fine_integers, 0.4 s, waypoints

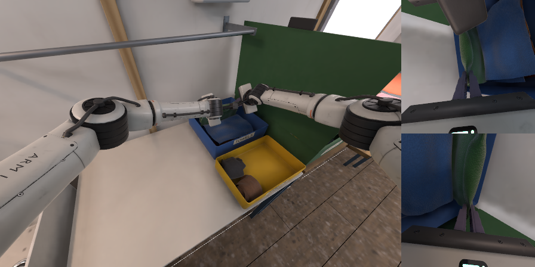R 812 -211 942, 77 5 -63, 59 30 75, 10. L 727 -47 944, 79 -2 -61, -59 -29 -75, 8. Base. Head 0 45. Camera 151 0 1359, 71 0 -71, 0 -100 0
81209,-21052,94193,13680,19197,7060,965,72691,-4666,94374,-19529,14629,-9720,777,0,0,0,-2,7871

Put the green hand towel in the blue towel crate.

76707,-23386,90816,14182,20657,4990,647,68232,-6895,90936,-21636,15327,-8963,543,-3,1,-2,16,7870
